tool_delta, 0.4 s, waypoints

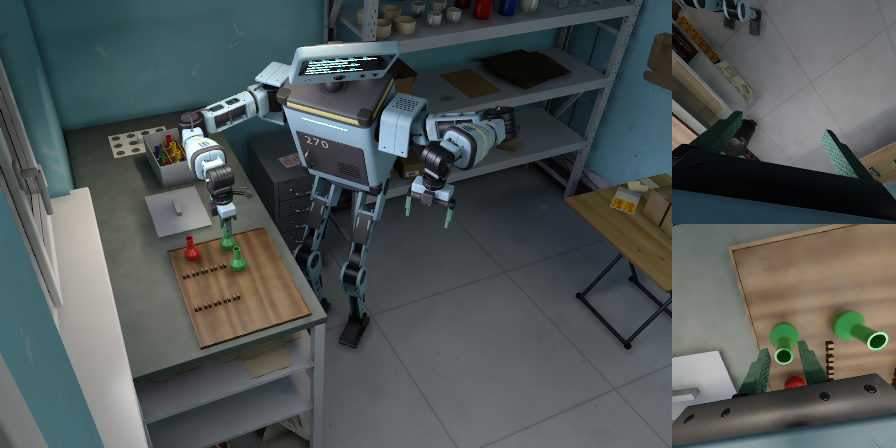R -320 1284 1512, 0 100 0, 47 0 -88, 39. L 309 1114 1389, 0 100 0, 90 0 -43, 110. Base. Camera 1376, 2 64 77, 100 -3 0

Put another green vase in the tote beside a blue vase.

R500500500500500500461 L500500500 B500500500
